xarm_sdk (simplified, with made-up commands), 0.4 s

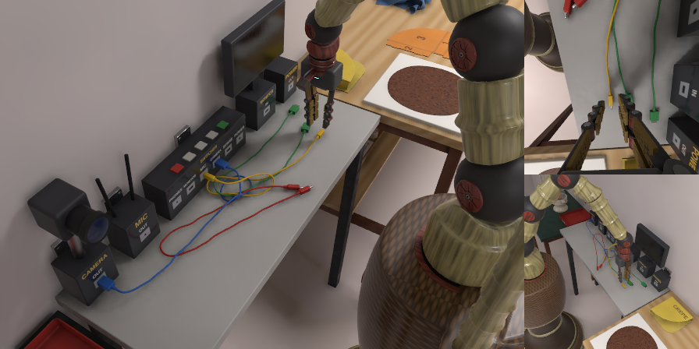R 483 -284 66, -1 -8 -100, 100 -4 0, 28. Base. Camera 49 683 910, 38 -60 -71, -85 -53 0
arm.set_servo_cartesian([483.1, -283.7, 66.1, -179.7, 4.4, 88.0])
arm.set_gripper_position(181)
base.move(0.0, 0.0, 0.0)

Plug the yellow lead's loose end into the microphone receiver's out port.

arm.set_servo_cartesian([483.8, -281.0, 66.4, -179.7, 4.4, 88.0])
